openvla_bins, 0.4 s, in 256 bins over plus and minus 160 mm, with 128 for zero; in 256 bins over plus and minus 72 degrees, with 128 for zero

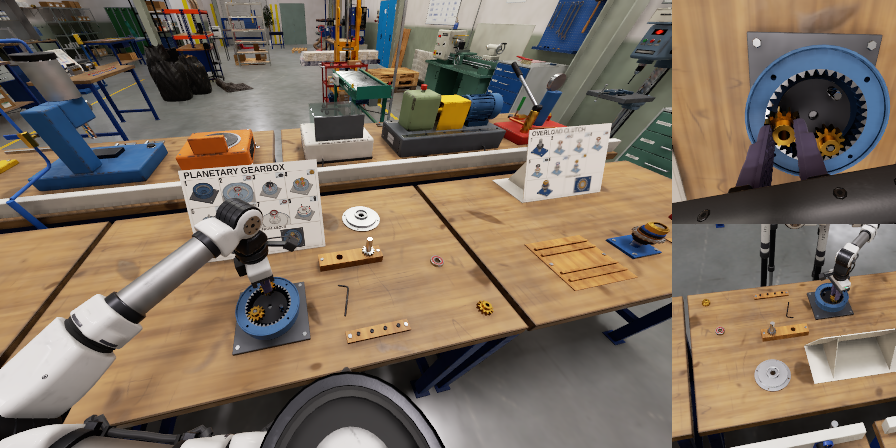R -180 153 577, 1 73 68, 44 61 -66, 21. Base. Camera 607, 0 -73 -68

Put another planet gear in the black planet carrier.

128 133 133 128 128 128 0 128 128 128
